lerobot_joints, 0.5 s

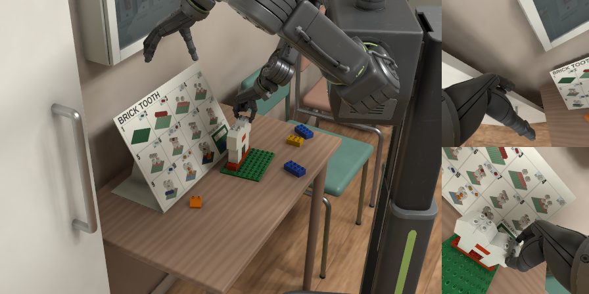R joints 64 82 -123 129 -4 -57 112, 325 -342 133, 0 0 -100, 95 -32 0, 14, tips 12 21 104, 12 58 105, 5 37 56, -8 35 50, -18 34 45. L joints 138 28 -116 116 90 -68 86, 471 53 519, 0 0 -100, -100 0 0, 81, tips 13 10 103, 18 -89 104, 3 -90 105, -11 -90 102, -24 -88 86. Torso joints 812. Base. Camera 258 1225 1058, 7 -83 -55, -100 -9 0
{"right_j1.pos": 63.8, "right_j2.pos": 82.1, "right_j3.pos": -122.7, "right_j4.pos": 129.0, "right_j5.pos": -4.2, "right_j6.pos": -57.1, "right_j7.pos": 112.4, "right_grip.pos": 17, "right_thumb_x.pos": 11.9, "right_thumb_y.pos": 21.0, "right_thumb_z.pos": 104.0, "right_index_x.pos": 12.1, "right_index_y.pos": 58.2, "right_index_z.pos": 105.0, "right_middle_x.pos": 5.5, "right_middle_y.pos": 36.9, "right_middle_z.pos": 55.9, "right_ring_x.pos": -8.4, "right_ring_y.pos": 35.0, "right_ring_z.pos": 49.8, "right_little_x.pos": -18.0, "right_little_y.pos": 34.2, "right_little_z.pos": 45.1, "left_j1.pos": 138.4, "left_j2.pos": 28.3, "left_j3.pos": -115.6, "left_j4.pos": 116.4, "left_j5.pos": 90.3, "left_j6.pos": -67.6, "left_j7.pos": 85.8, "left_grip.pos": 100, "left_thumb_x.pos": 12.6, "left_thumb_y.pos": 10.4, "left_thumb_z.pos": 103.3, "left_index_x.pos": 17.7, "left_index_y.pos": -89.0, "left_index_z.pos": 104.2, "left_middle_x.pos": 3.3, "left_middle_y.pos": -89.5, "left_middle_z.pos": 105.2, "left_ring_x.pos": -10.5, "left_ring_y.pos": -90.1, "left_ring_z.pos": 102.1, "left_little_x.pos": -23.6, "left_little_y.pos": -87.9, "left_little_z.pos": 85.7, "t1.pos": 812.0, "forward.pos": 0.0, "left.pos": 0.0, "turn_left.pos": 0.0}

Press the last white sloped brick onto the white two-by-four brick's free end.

{"right_j1.pos": 63.2, "right_j2.pos": 81.0, "right_j3.pos": -122.7, "right_j4.pos": 127.6, "right_j5.pos": -4.5, "right_j6.pos": -56.7, "right_j7.pos": 113.3, "right_grip.pos": 0, "right_thumb_x.pos": 16.1, "right_thumb_y.pos": 52.2, "right_thumb_z.pos": 90.1, "right_index_x.pos": 18.6, "right_index_y.pos": 27.0, "right_index_z.pos": 89.8, "right_middle_x.pos": 5.5, "right_middle_y.pos": 37.4, "right_middle_z.pos": 52.8, "right_ring_x.pos": -8.4, "right_ring_y.pos": 35.9, "right_ring_z.pos": 47.8, "right_little_x.pos": -18.1, "right_little_y.pos": 35.1, "right_little_z.pos": 42.7, "left_j1.pos": 138.1, "left_j2.pos": 28.0, "left_j3.pos": -115.6, "left_j4.pos": 115.8, "left_j5.pos": 90.4, "left_j6.pos": -67.6, "left_j7.pos": 85.5, "left_grip.pos": 100, "left_thumb_x.pos": 12.6, "left_thumb_y.pos": 10.4, "left_thumb_z.pos": 103.3, "left_index_x.pos": 17.7, "left_index_y.pos": -89.0, "left_index_z.pos": 104.2, "left_middle_x.pos": 3.3, "left_middle_y.pos": -89.5, "left_middle_z.pos": 105.2, "left_ring_x.pos": -10.5, "left_ring_y.pos": -90.1, "left_ring_z.pos": 102.1, "left_little_x.pos": -23.6, "left_little_y.pos": -87.9, "left_little_z.pos": 85.7, "t1.pos": 811.2, "forward.pos": 0.0, "left.pos": 0.1, "turn_left.pos": 0.0}
